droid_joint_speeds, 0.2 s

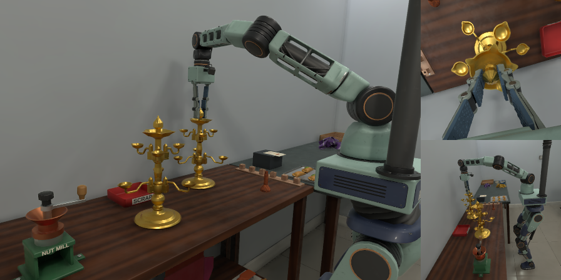R joints -33 57 -69 59 52 91 163, 644 53 302, 0 1 -100, 4 100 1, 26. Torso joints 399. Base. Camera -218 913 413, 67 -72 -18, -73 -69 3

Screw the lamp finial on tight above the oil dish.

[0.01, 0.01, 0.00, -0.02, 0.00, 0.02, 0.01, 0.83, 0.000, 0.000, 0.000, 0.00]
